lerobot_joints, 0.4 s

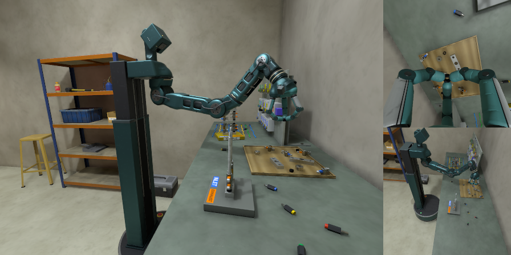R joints 18 73 68 -18 -98 -159, 658 -224 212, 11 -3 -99, -67 73 -10, 12, tips 0 -14 136, 12 7 136, -12 7 136. Torso joints 544. Base. Camera 459 -968 342, -21 96 -20, 98 21 -3
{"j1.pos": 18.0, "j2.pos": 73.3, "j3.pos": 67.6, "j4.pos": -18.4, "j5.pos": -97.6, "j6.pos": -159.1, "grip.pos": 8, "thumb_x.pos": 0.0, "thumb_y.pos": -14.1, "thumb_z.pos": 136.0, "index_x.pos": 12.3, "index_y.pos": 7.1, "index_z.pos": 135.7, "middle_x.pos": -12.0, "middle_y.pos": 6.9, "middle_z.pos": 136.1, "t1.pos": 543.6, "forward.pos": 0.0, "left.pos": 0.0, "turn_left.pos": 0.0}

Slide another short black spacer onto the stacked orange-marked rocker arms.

{"j1.pos": 18.2, "j2.pos": 73.2, "j3.pos": 68.1, "j4.pos": -18.2, "j5.pos": -97.8, "j6.pos": -159.2, "grip.pos": 0, "thumb_x.pos": 0.0, "thumb_y.pos": -12.7, "thumb_z.pos": 135.1, "index_x.pos": 10.5, "index_y.pos": 5.2, "index_z.pos": 134.2, "middle_x.pos": -9.5, "middle_y.pos": 5.2, "middle_z.pos": 134.3, "t1.pos": 543.6, "forward.pos": -22.8, "left.pos": 0.0, "turn_left.pos": -1.3}
